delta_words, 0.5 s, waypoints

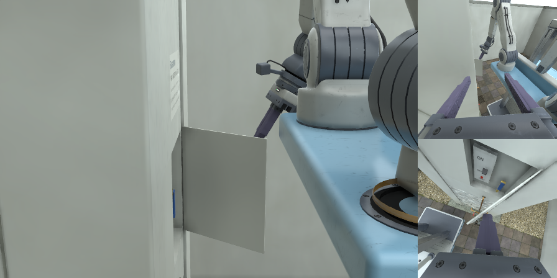R 104 269 1052, -50 86 -2, -23 -11 97, 0. L -72 -78 522, 41 43 81, 91 -14 -39, 80. Camera 1419, 0 24 97, 100 1 0

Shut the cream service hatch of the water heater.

R left 97 down 1 near 77 tipnear 19 cw 12 tipleft 7 L right 0
